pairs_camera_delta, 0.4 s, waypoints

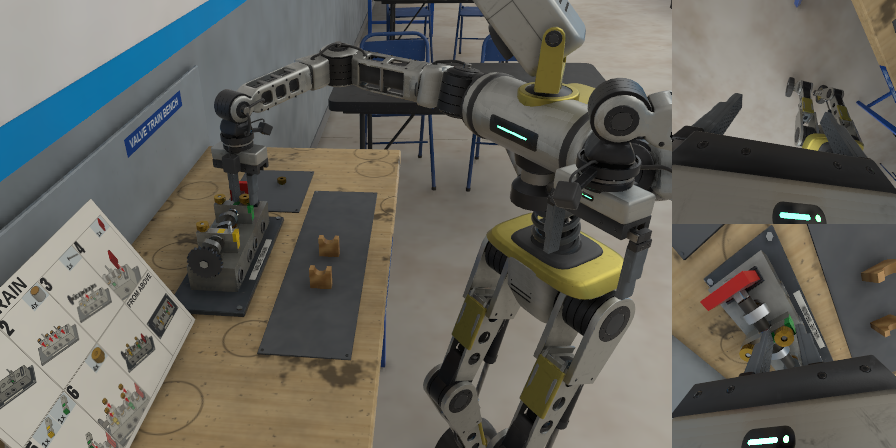R -201 -59 1339, 4 86 50, 91 18 -36, 33. L 325 53 787, 3 86 50, -46 -43 77, 110. Base. Camera 745, -4 -86 -50

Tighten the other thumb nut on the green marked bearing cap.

R: position x=+0 y=+0 z=+0 rotation rx=-2.2 ry=-48.3 rz=-28.2 | L: position x=+0 y=+0 z=+0 | base forward=+0 left=+0 turn_left=+0.0
